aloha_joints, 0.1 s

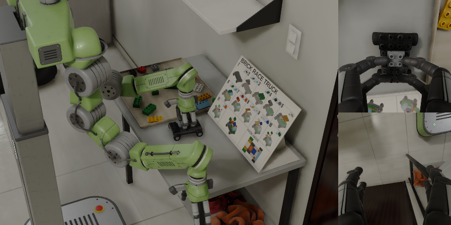R joints 55 -9 52 74 109 160 -28, 311 -529 101, 0 0 -100, 14 99 0, 126, tips 18 -74 147, 18 74 147, -18 74 147, -18 -74 147. L joints -28 22 10 77 126 138 57, 514 -31 46, 3 1 -100, 15 99 2, 25, tips 18 22 131, 18 -19 131, -18 -13 128, -18 12 128. Torso joints 645. Base. Camera -258 -1593 1439, 32 73 -61, 91 -41 0
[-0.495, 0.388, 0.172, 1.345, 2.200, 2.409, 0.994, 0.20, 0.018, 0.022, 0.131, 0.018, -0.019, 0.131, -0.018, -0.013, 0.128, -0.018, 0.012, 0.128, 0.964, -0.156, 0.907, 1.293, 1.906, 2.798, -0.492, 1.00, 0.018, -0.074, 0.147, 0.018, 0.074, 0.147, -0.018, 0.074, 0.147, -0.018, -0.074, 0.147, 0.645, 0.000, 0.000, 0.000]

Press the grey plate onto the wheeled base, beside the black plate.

[-0.496, 0.389, 0.163, 1.343, 2.215, 2.389, 1.010, 0.08, 0.018, 0.019, 0.129, 0.018, -0.013, 0.128, -0.018, -0.013, 0.128, -0.018, 0.012, 0.128, 0.964, -0.157, 0.908, 1.293, 1.906, 2.798, -0.492, 1.00, 0.018, -0.074, 0.147, 0.018, 0.074, 0.147, -0.018, 0.074, 0.147, -0.018, -0.074, 0.147, 0.645, 0.000, 0.000, 0.000]
